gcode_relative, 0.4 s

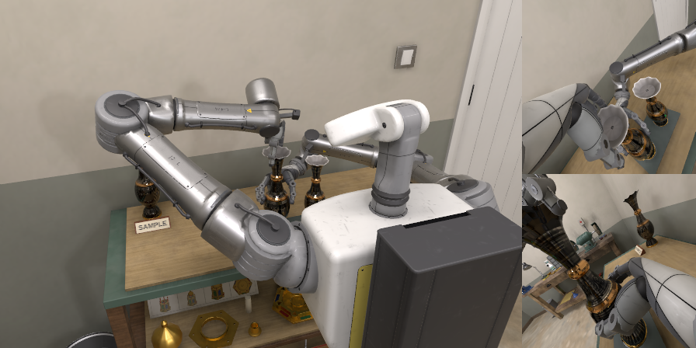R 535 62 922, -87 32 -37, 34 94 0, 74, tips 11 5 134, 27 93 135, 7 98 135, -11 46 60. L 528 62 1085, -2 0 -100, -88 47 1, 63, tips 10 3 134, 16 -105 136, 7 -47 80, -11 -43 71. Base. Camera -467 382 1593, 85 -23 -48, -28 -96 -3

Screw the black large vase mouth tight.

T1 G91 G1 X0.2 Y-0.5 Z-0.1 A0.0 B0.0 C0.0 S59.5
T2 G91 G1 X1.7 Y-0.7 Z0.2 A0.1 B-0.2 C41.0 S49.7
T2 M100 (thumb) 1.3 -10.9 0.0
T2 M100 (index) 0.0 10.8 0.1
